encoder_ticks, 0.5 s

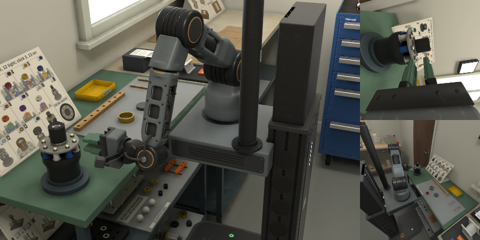R joints -79 46 114 -100 87 -109, 323 392 979, 100 0 1, -1 0 100, 18. Torso joints 526. Base. Camera -353 1289 1626, 36 -80 -47, -92 -40 -3
1147,2573,3345,906,3037,803,18,526,0,0,2048

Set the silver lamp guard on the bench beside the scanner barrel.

1160,2572,3349,888,3032,806,18,526,0,0,2048
